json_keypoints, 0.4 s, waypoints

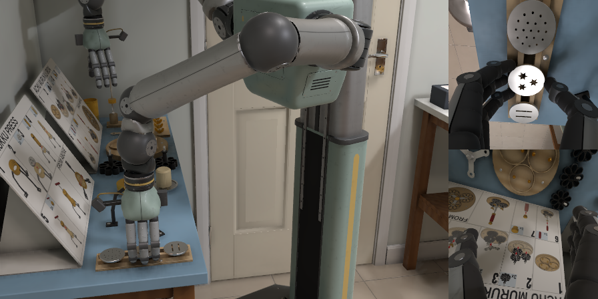R 446 -412 251, 0 0 -100, 0 100 0, 126, tips 0 -75 145, 23 74 147, 0 74 147, -23 74 147. L 566 217 26, 1 2 -100, -35 -94 -2, 49, tips 0 38 145, 23 -19 147, 0 -29 146, -23 -18 147. Base. Camera 887 1126 620, -46 -81 -36, -87 50 -1
{"right": {"points": [446.7, -411.8, 370.7, 446.4, -484.7, 250.6, 446.5, -338.6, 250.8], "thumb": [0.0, -75.3, 145.1], "index": [23.0, 73.6, 146.7], "middle": [0.0, 73.6, 146.7], "ring": [-23.0, 73.6, 146.7]}, "left": {"points": [565.2, 214.8, 145.9, 554.5, 184.3, 25.2, 578.4, 249.3, 26.5], "thumb": [0.0, 38.0, 145.1], "index": [23.0, -19.1, 146.9], "middle": [0.0, -28.9, 146.5], "ring": [-23.0, -18.2, 146.5]}, "base": [0.0, 0.0, 0.000]}

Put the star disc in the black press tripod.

{"right": {"points": [446.5, -411.6, 370.7, 446.3, -484.6, 250.7, 446.4, -338.5, 250.8]}, "left": {"points": [567.7, 210.7, 162.1, 559.5, 187.2, 41.6, 578.3, 238.0, 42.6], "thumb": [0.0, 33.8, 144.7], "index": [23.0, -16.2, 146.1], "middle": [0.0, -27.4, 146.4], "ring": [-23.0, -16.5, 146.0]}}
